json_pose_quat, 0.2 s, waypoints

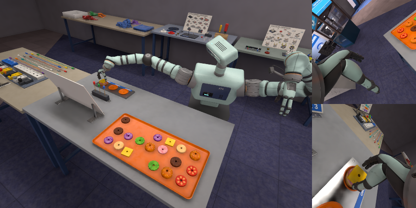R 129 -889 63, 0 -1 -100, -25 -97 1, 57, tips 13 5 105, 18 74 106, 3 75 106. L 483 241 331, 0 0 -100, -100 0 0, 81, tips 13 10 103, 18 -89 104, 3 -90 105. Base. Camera 1221 -133 782, -77 -20 -61, -28 96 4
{"right": {"position": [0.129, -0.889, 0.063], "rotation": [0.005, 0.992, -0.128, 0.002], "gripper": 0.057, "thumb": [0.013, 0.005, 0.105], "index": [0.018, 0.074, 0.106], "middle": [0.003, 0.075, 0.106]}, "left": {"position": [0.483, 0.241, 0.331], "rotation": [0.001, 0.708, -0.707, -0.001], "gripper": 0.081, "thumb": [0.013, 0.010, 0.103], "index": [0.018, -0.089, 0.104], "middle": [0.003, -0.090, 0.105]}, "base": [0.000, 0.000, 0.000]}

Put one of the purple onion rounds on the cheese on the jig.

{"right": {"position": [0.142, -0.866, 0.086], "rotation": [0.003, 0.992, -0.128, -0.001]}, "left": {"position": [0.483, 0.242, 0.331], "rotation": [0.001, 0.707, -0.707, 0.000]}, "base": [0.000, 0.000, -0.001]}
